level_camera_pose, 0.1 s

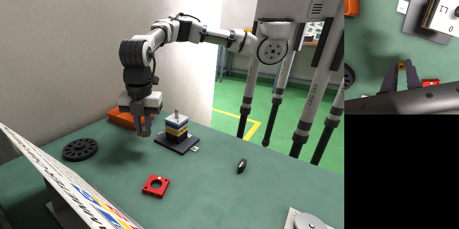R -87 312 479, 1 100 1, 99 -1 -15, 17. Base. Camera 390, -1 47 88, 100 1 0
R478578370501600501599499485017 B500500500

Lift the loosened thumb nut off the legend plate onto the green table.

R477587370501600500586499449000
